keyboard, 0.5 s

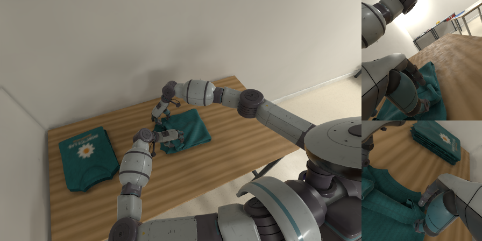R -86 1012 744, 21 97 10, -89 23 -39, 37, tips 21 29 153, 29 87 155, 6 87 155. L 3 1010 572, 32 93 17, -83 36 -43, 37, tips 21 -29 153, 30 -87 155, 6 -87 155. Base. Camera 1080, 2 81 59, 100 -3 0

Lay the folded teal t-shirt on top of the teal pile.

R> d14 r32 w7 k1 j1 L> d13 r31 w4 k5 q11 j7 x1
